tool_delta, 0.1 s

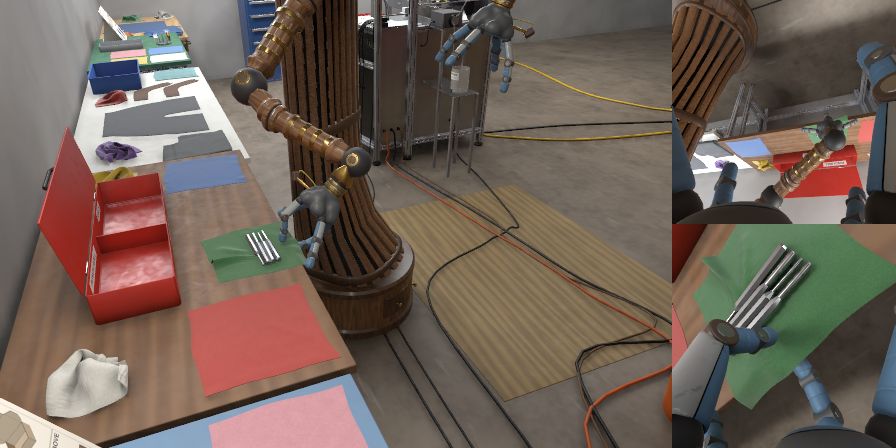R -151 739 1169, -66 71 -24, 67 71 24, 26, tips 0 -24 178, 146 0 158, 0 22 177, -145 0 158. L 373 358 1444, -34 94 -1, 69 25 -68, 195, tips 0 110 179, 146 0 157, 0 -110 179, -146 0 157. Base. Camera 1599, -2 51 86, 100 3 0

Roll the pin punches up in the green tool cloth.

R500499497500500500496t500503501i500500500m500498501r500500500 L500500500t500500500i500500501
